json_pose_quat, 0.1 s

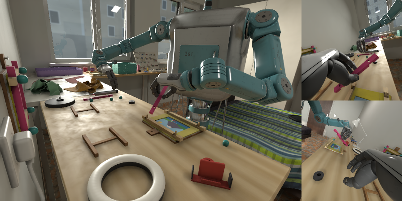R 400 -326 93, -6 42 -91, 55 77 32, 26, tips 15 26 124, 24 67 125, 7 67 126. L 436 -12 119, -36 -52 -78, -38 84 -38, 10, tips 15 -34 124, 24 -59 125, 6 -59 125. Base. Camera 927 299 275, -77 -56 -30, -60 80 4
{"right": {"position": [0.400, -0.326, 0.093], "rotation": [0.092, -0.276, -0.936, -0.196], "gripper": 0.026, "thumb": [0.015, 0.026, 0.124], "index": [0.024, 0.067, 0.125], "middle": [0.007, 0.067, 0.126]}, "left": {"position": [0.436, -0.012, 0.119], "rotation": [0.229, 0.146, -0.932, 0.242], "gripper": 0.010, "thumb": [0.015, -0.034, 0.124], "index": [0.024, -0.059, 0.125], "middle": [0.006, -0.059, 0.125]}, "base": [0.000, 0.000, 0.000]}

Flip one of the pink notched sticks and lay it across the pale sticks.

{"right": {"position": [0.384, -0.384, 0.081], "rotation": [0.045, -0.202, -0.972, -0.109]}, "left": {"position": [0.428, -0.017, 0.106], "rotation": [0.162, 0.058, -0.970, 0.173], "gripper": 0.000, "thumb": [0.016, -0.042, 0.122], "index": [0.023, -0.054, 0.124], "middle": [0.006, -0.056, 0.123]}}
